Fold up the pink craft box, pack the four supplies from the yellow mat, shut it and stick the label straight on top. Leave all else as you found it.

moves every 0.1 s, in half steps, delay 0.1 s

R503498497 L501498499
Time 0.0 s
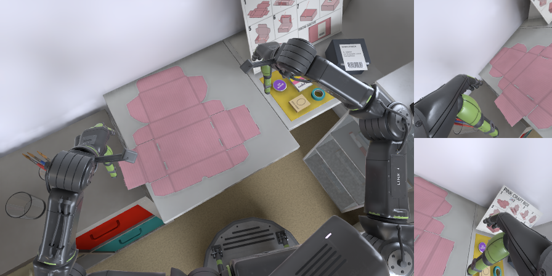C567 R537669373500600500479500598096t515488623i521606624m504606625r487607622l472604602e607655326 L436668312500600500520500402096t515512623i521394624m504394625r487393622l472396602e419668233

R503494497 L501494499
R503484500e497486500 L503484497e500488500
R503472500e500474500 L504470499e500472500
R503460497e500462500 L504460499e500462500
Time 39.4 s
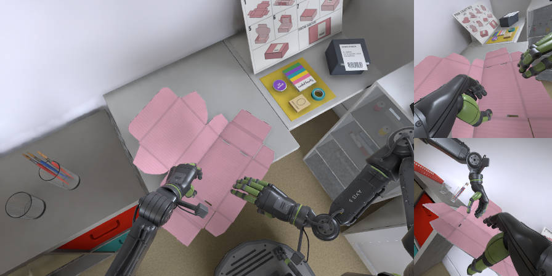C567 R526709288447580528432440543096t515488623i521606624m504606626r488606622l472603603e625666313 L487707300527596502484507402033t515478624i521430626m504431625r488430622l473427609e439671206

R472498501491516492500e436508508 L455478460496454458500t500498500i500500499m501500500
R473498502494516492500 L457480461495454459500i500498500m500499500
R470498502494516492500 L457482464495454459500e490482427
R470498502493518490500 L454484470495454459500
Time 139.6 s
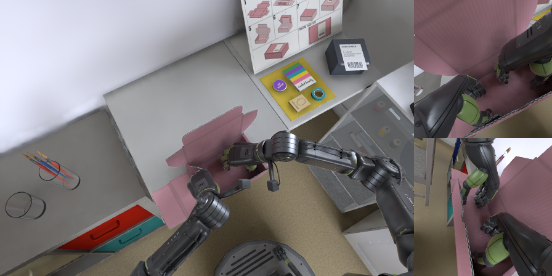C567 R522719317499600500401499515052t515513625i521580626m504580625r487580621l473582609e618689303 L501716301522598504552492415037t515478624i521425625m504425625r488425621l473423609e453684221

Rt501503500
Lt501504501i500501500
Rt501503499m499501501 L500496500
L496476499t501503500
Rt501503499 L493458496
Rt500502500i500502500m499501501 L494470497i500499500
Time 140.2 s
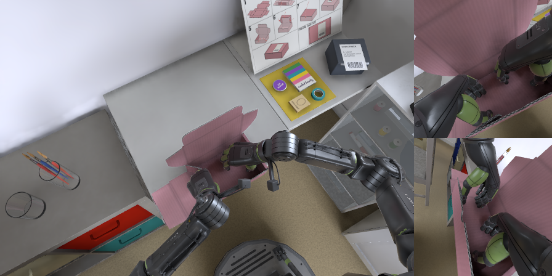C567 R521719317499600500401499515049t516516624i521579626m504579625r487580621l473582609e618690303 L500712301521598504552493415040t516481625i521427625m504425625r488425621l473423609e452682222

Rt500501500 L497490500
Lt500501499
Rt499500500
Rt500499500 Lt499501499
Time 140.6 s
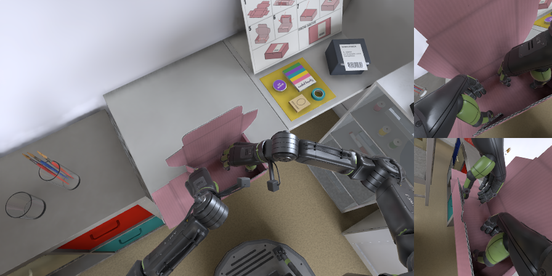C567 R521719317499600500401499515048t515516624i521580625m504579625r487580621l473582609e618690303 L500710300521598504552492415041t516482624i521426625m504426625r488425621l473423609e452682222

L499494499t499501500
Rt499499500 L491462497
Rt499498500 L486434497t500496500i500503500m500501500
Ri501502500 L490452499t500489498i500506499m500503499
L497484500t501482497i500509499m500505499
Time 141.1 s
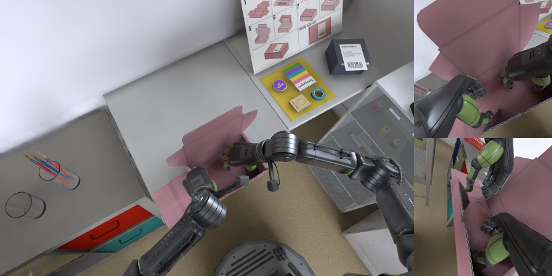C567 R521719317499600500401499515048t515516624i521579625m504579625r487580621l473582609e618690303 L498703300521598504552492415041t515482624i521426625m504426625r488425621l473423609e451678223

L500498500t500502500i500498500m500499500
Rt499498501 Lt499508502
Rt499497501
hold
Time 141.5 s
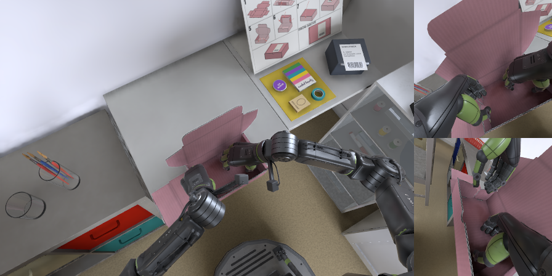C567 R521719317499600500401499515048t515516624i521579625m504579625r487580621l473582609e618690303 L498701300521598504552492415033t515476623i521428625m504427625r488425621l473423609e450678224

Ri501501501
Rt499496500 Lt500501500
L496498496501508499500t500508500i500492500m500492500r500493500l500494500
L484498482503534497500e468488455
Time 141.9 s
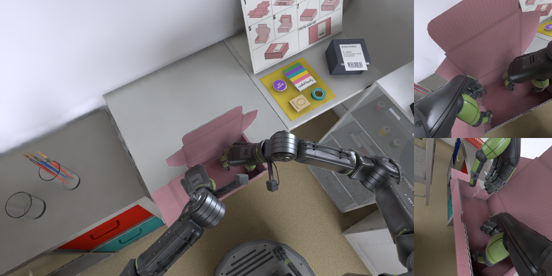C567 R521719317499600500401499515049t515515625i521579625m504579625r487580621l473582609e618689303 L497701300522598504550493413042t515482625i521425625m504424625r488424621l473422609e450677223

Rm499502501 L474500472504554496500
L468498469507560496500l500497500
Rt499497500 L470500468507562496500r500499500
L470502468508560494500
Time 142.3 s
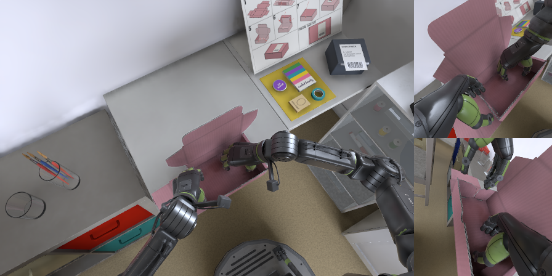C567 R521719317499600500401499515050t515514624i521579626m504579625r487580621l473582609e618689303 L491700293525597498508496400055t515488625i521419625m504418625r488418621l473415609e441674207

L468508464515554490500
Ri501502500m500503501 L468516455524544484500
L467524448531534477500
L469530445535524472500
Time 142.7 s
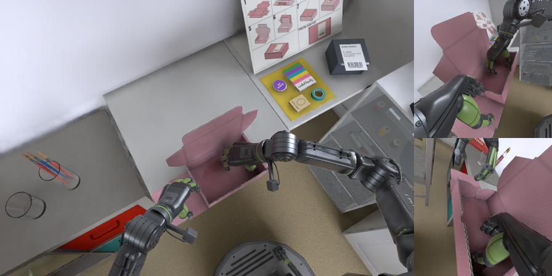C567 R521719317499600500401499515050t515514624i521579625m504579625r487580621l473582609e618689303 L485704284536593505474515405055t515488625i521419625m504418625r488418621l473415609e437674187

L471532447538518470500
Ri500502501 L471534450538516470500
L471536452536514471500
L475538462533512474500
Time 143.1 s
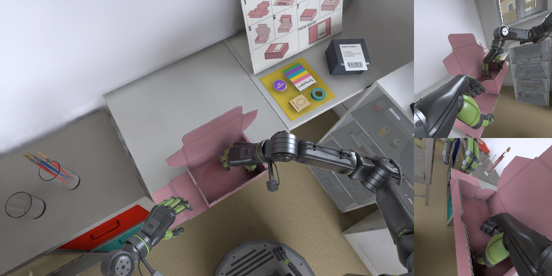C567 R521719317499600501401499515051t515513624i521579625m504579625r487580621l473582609e618689303 L478710273556579525470547417055t515488625i521419625m504418625r488418621l473415609e442679168

Rt499499500 L483540478526510478500
L490538496515508487500
L496534513506504494500
Rt500500501 L499524524
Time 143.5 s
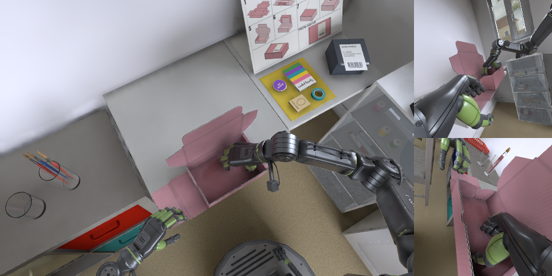C567 R521719317499600500401499515052t514513624i521579626m504580625r487580621l473582609e618689303 L475717270566568532473561426055t515488625i521419625m504418625r488418621l473415609e448687166

L498510531
Rt500501500 L495500534
Ri500501500m501502501 L494496535
L495482528503502503500
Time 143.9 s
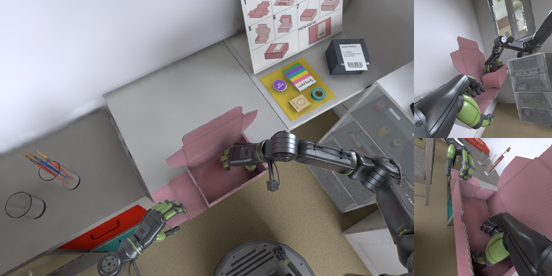C567 R521719317500600500401500515051t515513625i521580626m504580625r487580621l473582609e618689303 L474720277566568532473561426055t515489625i521419625m504418625r488418621l473415609e449691173

L493460519507504507500
Rt500501500 L500442514512508511500t499497500
Rm500501501 L510432515514512514500t498496499
Rt499501500 L517430519516514515500t498495499
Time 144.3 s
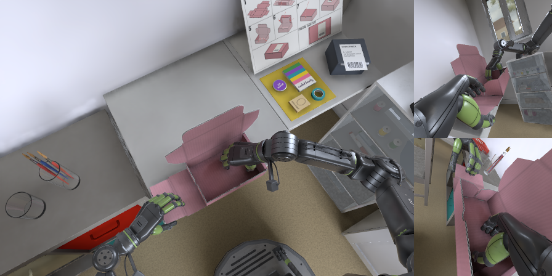C567 R521719317499600501401499515052t516514624i520581625m504580625r487580621l473582609e618689303 L474711280563570533466564431058t517491624i521419625m504418625r488418621l473415609e447690177

Ri501499500 L522432524517512514500t497495500e483482526
Rm501500501 L530436526517512514500t497494500
Ri501498500 L537442530516514515500
Rt499500500i501497500 L543450533516514515500t498495500
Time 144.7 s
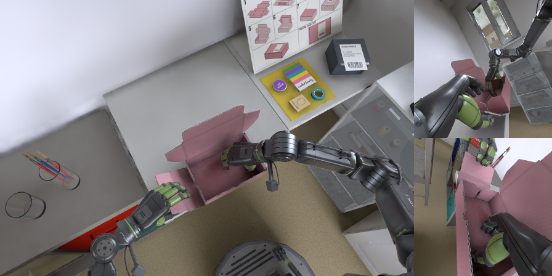C567 R521719317500600501401499515051t516514624i521581625m504581625r487580621l473582609e618690303 L480696286558573536450567444055t515489624i521419625m504418625r488418621l473415609e444686185

Ri501497500m501499501 L549458536516510512500t499496500
L553466537513508510500
Rt498500500i501496500m500499501 L556476540509508508500
L546486536506504506500
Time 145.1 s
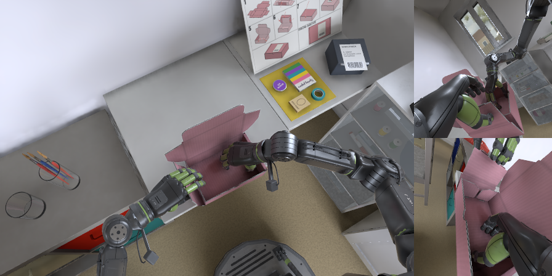C567 R521719317500600501401499515051t516514624i521581625m504580625r487580621l473582609e618690303 L491689294555574539441567455054t514487624i521419625m504418625r488418621l473415609e445687195

L530494523
L506498506t500497500i500501500r500506500l500506500e499496504
Rt498501500i500496500 L479500490t501492499i500504500m500502500
Rm500499501 L457504478t501493499
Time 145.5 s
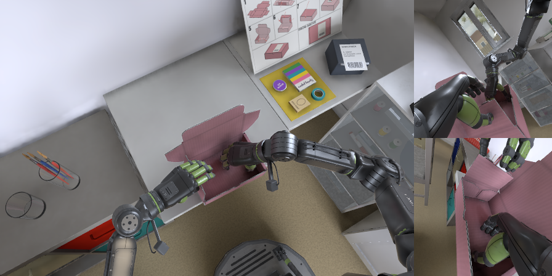C567 R521719317499600501401499515051t516514624i522580625m504580625r487580621l473582609e618690303 L493688297554574539440567455052t515486624i521419625m504418625r488421621l473418609e446686198

L450510471t501493499i500504500m500503500r500503500l499503500
Ri500496500 L447514468t500495500i500504500m500503500r500503500l499503500
Rt498501499m501499501 L447518471t500495500m500503500l500503500
Ri500495500 L446522470500502500500t500494500i500504500m500503500r500503500l500503500
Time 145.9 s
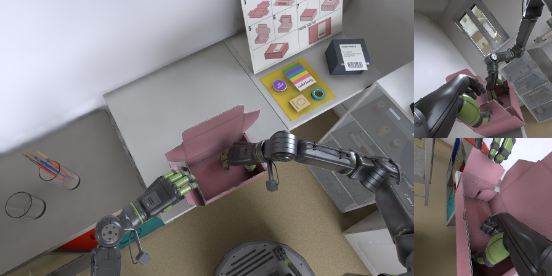C567 R521719317499600501401499515051t515514624i521580625m504580625r487580621l473582609e618690303 L480691290554574540441567455040t515478624i521425625m504422625r488426621l472423609e444686190

L443522467501504499500t500493499i500505500m500504500r500503500l500504500
Rt499501500 L439518466501508496500t500492499i500505500m500505500r500503500l500504500e495492485
Rt500500501 L434514464503512494500t501492498i500506499m500505499r500504500l500504500e493490496
Rt501500501 L437522464503512494500t500501501i500504500m500504500r500504500l500505500
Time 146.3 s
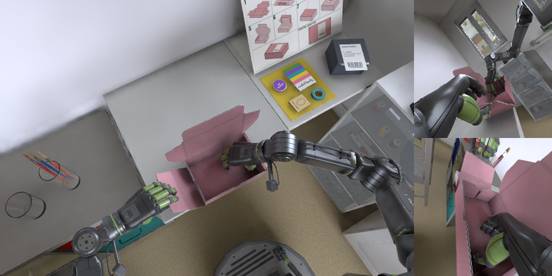C567 R521719317499600501401499515050t514515624i521580625m504579625r487580621l473582609e618690303 L468695283557572539440569459028t515471623i521430625m504426625r488429621l472427609e444685187

L449544470503508494500t499502501i500504500m500504500r500505500l500505500
L461562477503504494500t499502502m500503501r500504500l500504500
Rt501499500 L467574479503502494500i500503500m500504500
Rt502499500 L477560483501500496500m500504500
